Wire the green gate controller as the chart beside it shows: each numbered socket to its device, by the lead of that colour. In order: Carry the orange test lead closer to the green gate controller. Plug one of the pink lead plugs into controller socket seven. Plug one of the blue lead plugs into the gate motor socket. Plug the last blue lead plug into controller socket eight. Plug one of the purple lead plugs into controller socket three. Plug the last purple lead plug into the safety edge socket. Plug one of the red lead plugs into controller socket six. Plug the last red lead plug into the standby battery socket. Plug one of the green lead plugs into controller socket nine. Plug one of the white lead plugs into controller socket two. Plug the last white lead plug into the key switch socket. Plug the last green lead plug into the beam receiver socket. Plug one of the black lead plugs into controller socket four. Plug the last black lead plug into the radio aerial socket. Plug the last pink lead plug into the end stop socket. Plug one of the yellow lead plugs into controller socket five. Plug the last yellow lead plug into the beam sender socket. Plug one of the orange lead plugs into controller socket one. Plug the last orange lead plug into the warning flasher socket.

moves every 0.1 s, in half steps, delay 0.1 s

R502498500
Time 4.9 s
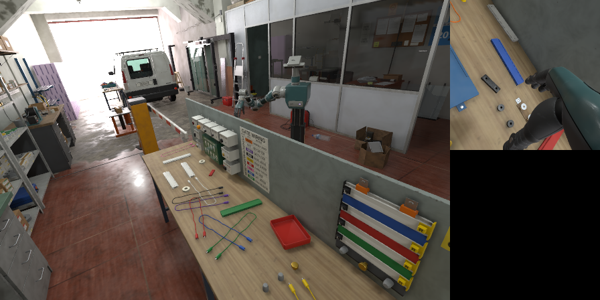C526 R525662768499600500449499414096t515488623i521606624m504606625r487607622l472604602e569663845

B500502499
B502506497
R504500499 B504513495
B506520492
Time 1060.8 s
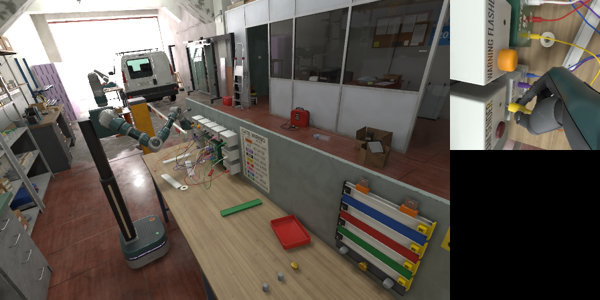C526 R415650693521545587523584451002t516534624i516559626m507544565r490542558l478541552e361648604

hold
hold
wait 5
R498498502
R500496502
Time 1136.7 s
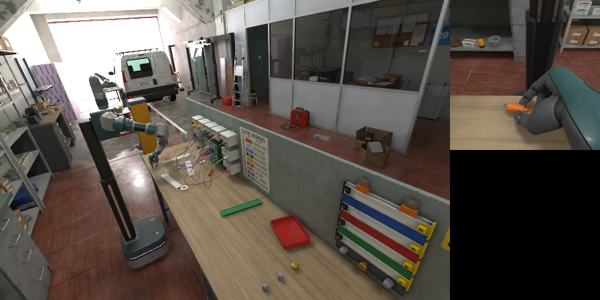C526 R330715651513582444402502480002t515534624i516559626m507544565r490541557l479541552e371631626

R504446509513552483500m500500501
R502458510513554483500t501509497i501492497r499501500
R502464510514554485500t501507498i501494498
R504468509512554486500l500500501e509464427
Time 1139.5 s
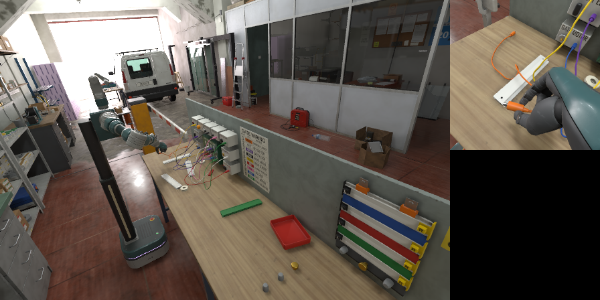C526 R347689656464590526569507572002t517534624i516559625m507545565r490542558l478541552e357615549

R502516498506540501500
R501522496509542503500
R501528494511544502500e488532502
R499536494510548500500e491542508
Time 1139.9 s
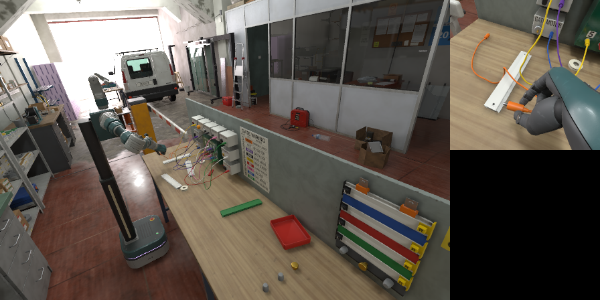C526 R348692656472587540587505550002t517534624i516559625m507545565r490542558l478541552e354621548

R499540494512552500500e490552512
R501548496513554502500t501507498i500493498
R506554497512556500500t501506499
R510566500508552501500
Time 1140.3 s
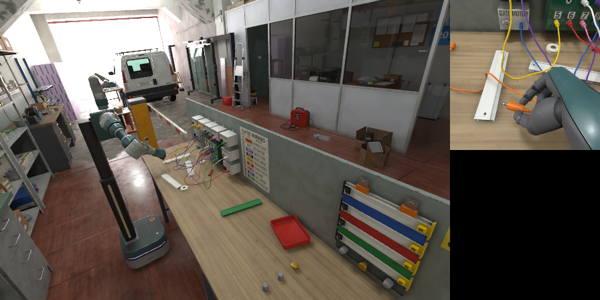C526 R350701655488583554599504516002t517534624i516559625m507545565r490542558l478541552e352632551

R513572502504544499500t501508498i501492498
R511562502500532500500t501507498i501494498m500500499r500500499
R507542503500522500500t501508498i501493498e492532526
R504522501t501507498i501494498l501500499
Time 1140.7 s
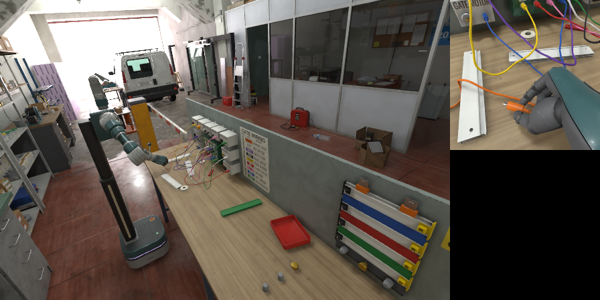C526 R353714655506581559599504484002t517534624i516559626m507544565r490542558l478541552e348647558

Rl501500500
Rm500500501
Rr500500501
R496500503
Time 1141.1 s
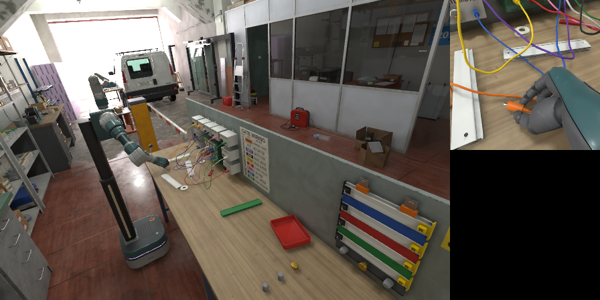C526 R354717655509581558598504480002t517534624i516559625m507545564r490542557l479541552e347648560

R495508505500500498500
R496516509
R494520509
R494520509498502498500
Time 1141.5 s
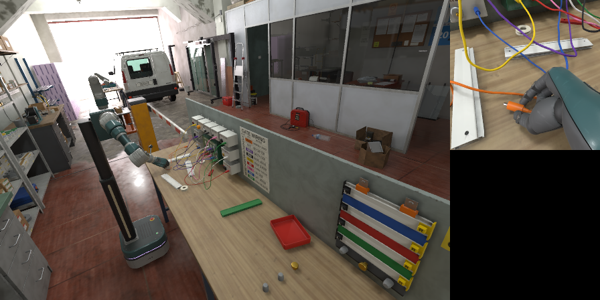C526 R354720656509581558598503480002t517534624i516559625m507545565r490542558l479541552e347650561

R495514505
hold
hold
hold
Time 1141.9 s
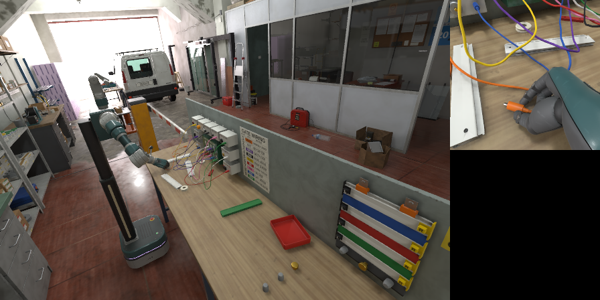C526 R353722657510581557598502479002t517534624i516559625m507545565r490542558l479541552e346652563

hold
hold
Rt500504499i501496499
Rt500501500i500499500
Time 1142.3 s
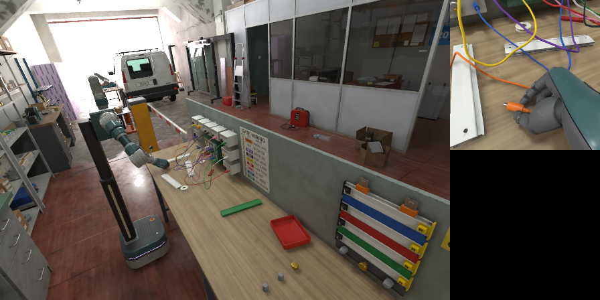C526 R353722657510581557598502479002t517534624i516559625m507545565r490542558l479541552e346652563

Rt500499500i500501500
Rt500499500i499501500
Rt500498500i499502500
Rt500498500i499503500
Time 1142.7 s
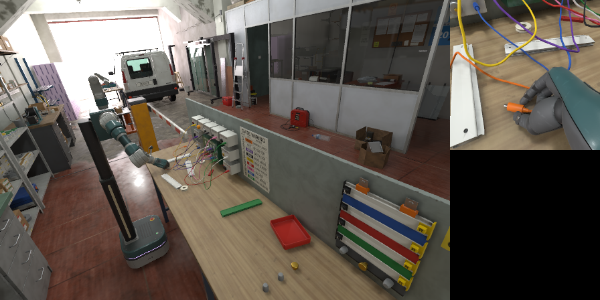C526 R353722657510581557598502479005t517532625i515561626m507545565r490542558l479541552e346652563

Rt500494500i500507500m500500502r500500502l500499502
Rt499494500m500499505r500500503l500499504
Rt499496500m500500504r500500504
Rt499498500m499501504r500500503l500500503
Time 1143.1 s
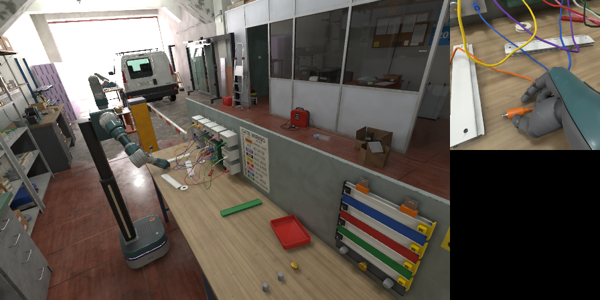C526 R353722657510581557598502479013t516527625i515567626m507544568r490542560l478540555e346652563

Rm499501503
Rr500500502l500500502
R496498503m500500502
R496496503r500500502
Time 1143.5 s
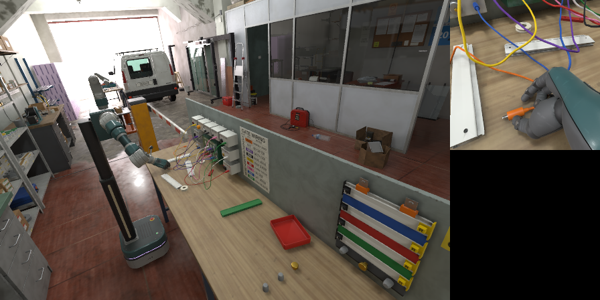C526 R353722657510581557598502479015t516526625i515568626m506545572r490542563l478540558e346652563

Rr500499501l501499501
R498498500m500499501r500499501
Rr500499501
R498498500m500499501
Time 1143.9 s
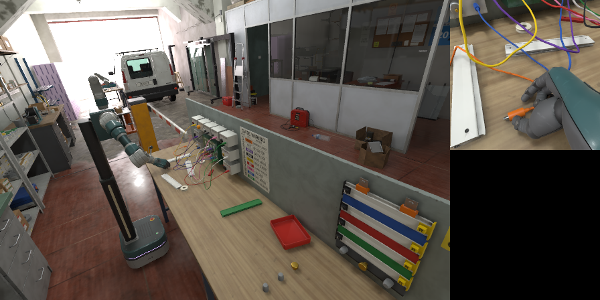C526 R353722657510581557598502479015t516526625i515568626m506544573r490541565l479539559e346652563

Rm500500501
hold
Rt499502500i499498500
R498500500500492500500t500504499i500495499
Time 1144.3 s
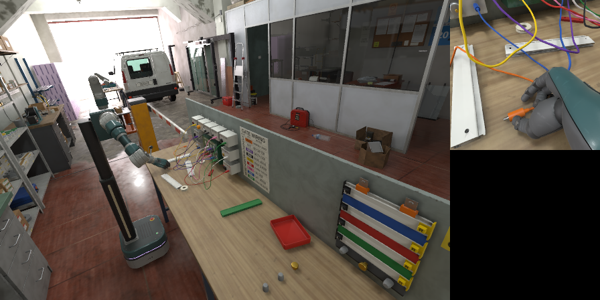C526 R353721657510581557598502479015t516526625i515568626m506544574r490541566l479539559e346652563

R498500500500484500500t500501500i500498500
R500500500500476500500t500501500
R500500500502468500500
R500500500502464500500e518460478
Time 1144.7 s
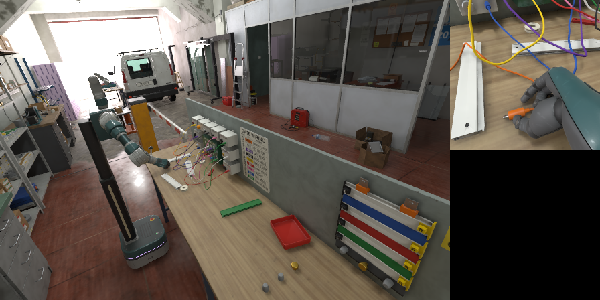C526 R353722657503581558600503492012t515528624i515566626m506544574r490541566l479539559e347649561

R498500502500462500500
R499500504500462498500
R498500502500462498500
R498500500500464500500
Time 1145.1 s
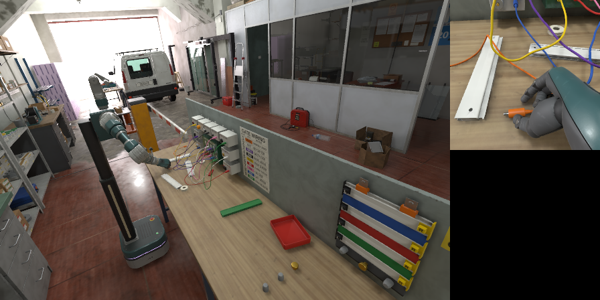C526 R353722657487581557598502519011t515528624i515566626m506544574r490541566l479539559e351642557

R500498502500464500500
R500500502500468500500
R498500500500476500500
R496502501500486500500
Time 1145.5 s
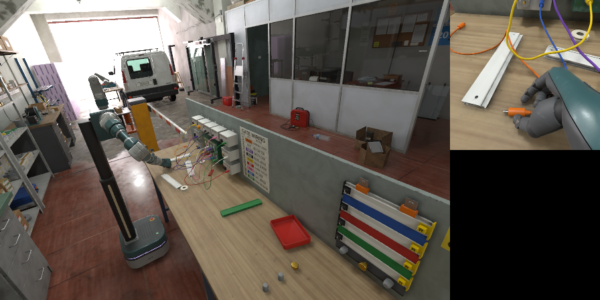C526 R353722657474581552591502542011t515528624i515566626m506544574r490541566l479539559e353637555

R498506500
hold
hold
R496502501
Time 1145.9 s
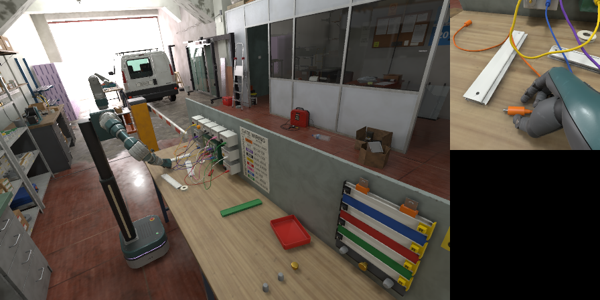C526 R353723657472581551589502546011t515528624i515566626m506544574r490541566l479539559e353636555

Rt500503500i500496500
Rt500505500i500494500
Ri500493500
Rt499505500i500493500
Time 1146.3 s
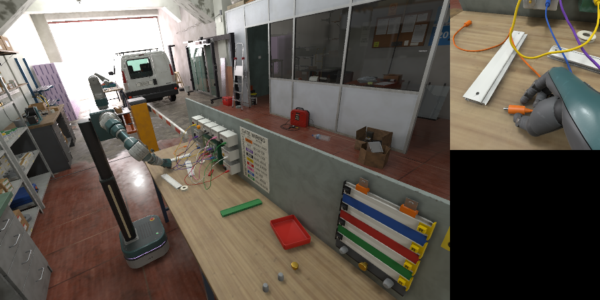C526 R353723657472581552589502546007t515531624i516562626m506544574r490541566l479539559e353637555

R496502501t500505500i501493500
Rt500501500i501495499
Rt500505498i501492497m500500499
Rt501509496i502489495m500500497r500500497l500500498
